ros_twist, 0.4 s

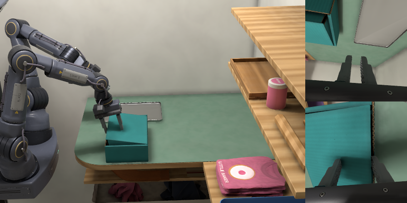R 451 -32 105, 22 0 -98, -98 0 -22, 57. L 411 203 197, 70 3 -72, -7 100 -2, 16. Base. Camera 605 -1617 1000, 1 90 -44, 100 -2 -2

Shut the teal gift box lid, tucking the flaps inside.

right_twist: {linear: {x: -0.002, y: 0.000, z: -0.027}, angular: {x: 0.00, y: 0.57, z: 0.01}}
right_gripper: {position: 0.056}
left_twist: {linear: {x: 0.000, y: 0.000, z: 0.000}, angular: {x: 0.00, y: 0.00, z: 0.00}}
left_gripper: {position: 0.016}
cmd_vel: {linear: {x: 0.000, y: 0.000}, angular: {z: 0.000}}
